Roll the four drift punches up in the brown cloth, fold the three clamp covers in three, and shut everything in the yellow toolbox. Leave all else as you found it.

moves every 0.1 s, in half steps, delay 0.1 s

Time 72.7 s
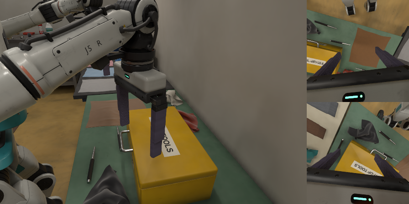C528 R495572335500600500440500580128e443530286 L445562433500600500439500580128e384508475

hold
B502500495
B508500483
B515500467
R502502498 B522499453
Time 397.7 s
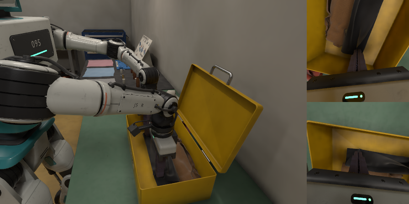C528 R510625353500600500475500597002e456530308 L498625405500600498424499435002e456546468

hold
hold
R500500500500500500510 L500500500500500500510
R500500498500500500505 L500500500500500500505
R500500498500500500509 L498500500500500500510
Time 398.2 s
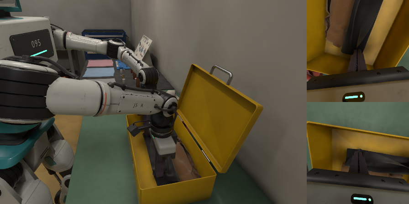C528 R510625353500600500475500597002e456530308 L498625405500600498424499435002e456546468

R500500498 L496500497
R500500498500500500508 L496500499500500500518
R501500496 L496498499
R501500496500500500512 L496498499500500500526
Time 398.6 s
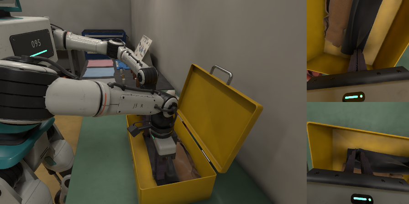C528 R510625352500600500475500597020e455530308 L497625405501600498424499435003e456546468

R503498496 L496496499
R503496494500500500506 L496494499500500500503
R501492494 L496492497
R501488496500500500504 L494488497
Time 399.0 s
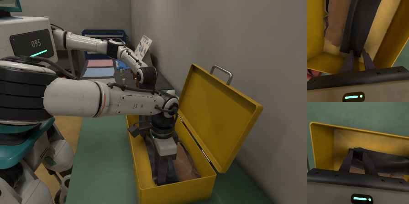C528 R510624351500600500476500597036e455530307 L496624404501600498424500435031e456546468

R500476498e495478495 L494476499499496496500
R498462498500500498500 L494466499497494493500
R496450499501500496500 L492456497499494494500
R496444499501500496500 L493448495499492494503e500468514
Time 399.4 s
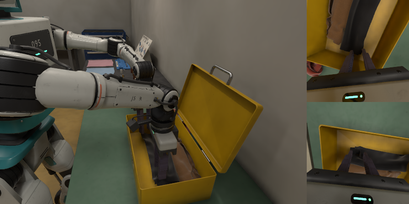C528 R510618351502600500476500597040e454526306 L495618404504600497426501433031e456544471

R494432497501500496500 L495434495497492493500e500462516
R492426499 L492426497497492495500e500462512
R492434499500500498500 L492432497498494498500
R494450499 L496448497498496498500
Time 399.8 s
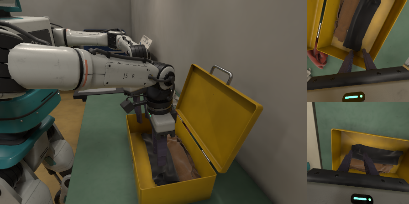C528 R509603350505600501475500597040e451518301 L493603403509599496430503429034e456536474

R498472498 L498472498
hold
hold
hold
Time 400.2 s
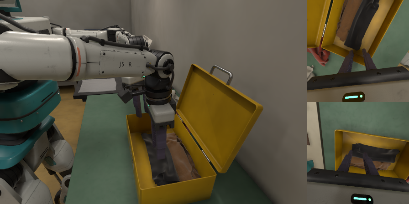C528 R508597350505600501476500597040e450516300 L493597403510599495431504428034e456533475

hold
hold
L501494508500494498500
L501484518501488496500
L502474529503482496500
